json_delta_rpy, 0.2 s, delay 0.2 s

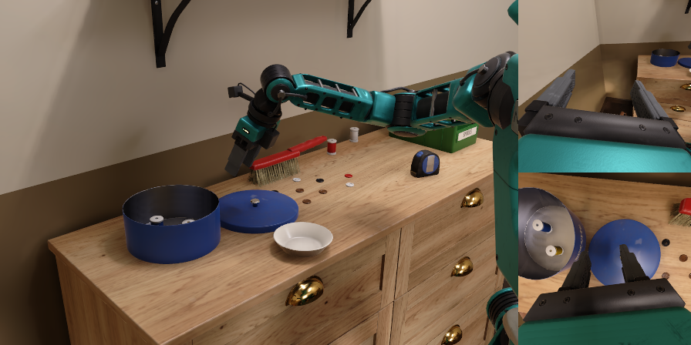R 504 -459 133, 40 -20 -89, -46 -89 0, 50. L 285 370 275, 88 -46 -7, -46 -84 -28, 94. Camera 388 637 557, 6 -93 -37, -100 -6 -1

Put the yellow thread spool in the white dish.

{"right": {"position": {"x": 30.4, "y": 33.5, "z": 0.0}, "rotation": {"roll": -0.3, "pitch": -0.2, "yaw": 4.3}, "grip": 0.61}}
